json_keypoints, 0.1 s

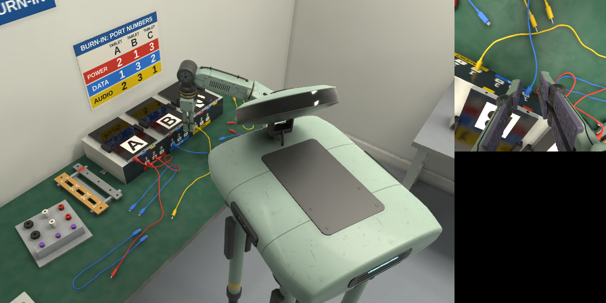R 698 42 165, 1 2 -100, -82 57 0, 27. Base. Camera -450 467 1125, 66 -34 -67, -45 -89 1
{"arm": {"points": [697.5, 40.3, 284.7, 717.5, 28.7, 164.7, 679.2, 55.5, 164.8]}, "base": [0.0, 0.0, 0.000]}

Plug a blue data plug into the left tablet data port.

{"arm": {"points": [706.6, -15.9, 284.8, 728.8, -24.2, 164.9, 686.7, -4.1, 164.8]}}
